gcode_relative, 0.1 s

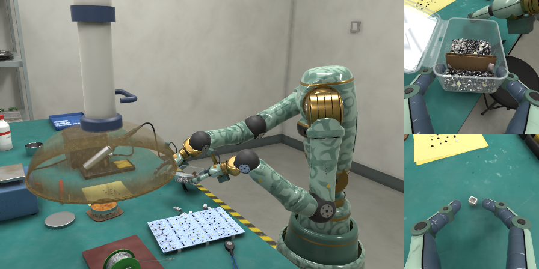R 544 219 25, 71 42 -57, 51 -86 0, 19, tips 0 -15 97, 0 15 96. L 404 258 51, 87 -19 -45, -21 -98 0, 48, tips 0 29 96, 0 -30 97. Camera 154 1173 481, 24 -92 -30, -97 -25 1

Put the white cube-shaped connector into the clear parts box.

T1 G91 G1 X3.2 Y1.8 Z-4.5
T2 G91 G1 X0.0 Y0.0 Z0.0 A0.0 B0.0 C0.0 S33.4
